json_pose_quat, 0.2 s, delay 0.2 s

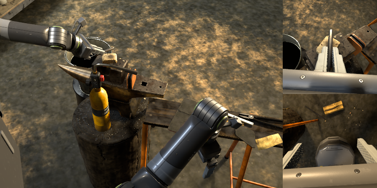R 599 18 349, 0 0 -100, 0 -100 0, 110. L 457 586 337, 74 17 -65, 23 -97 0, 9. Camera 285 -322 1127, 24 61 -76, 94 -35 1
{"right": {"position": [0.599, 0.018, 0.349], "rotation": [0.001, 1.000, 0.000, -0.001], "gripper": 0.110}, "left": {"position": [0.457, 0.586, 0.337], "rotation": [0.049, -0.902, -0.104, -0.416], "gripper": 0.009}}

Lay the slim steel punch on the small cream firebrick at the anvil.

{"right": {"position": [0.599, 0.019, 0.349], "rotation": [0.001, 1.000, 0.000, 0.000]}, "left": {"position": [0.454, 0.585, 0.331], "rotation": [0.045, -0.902, -0.095, -0.419], "gripper": 0.000}}
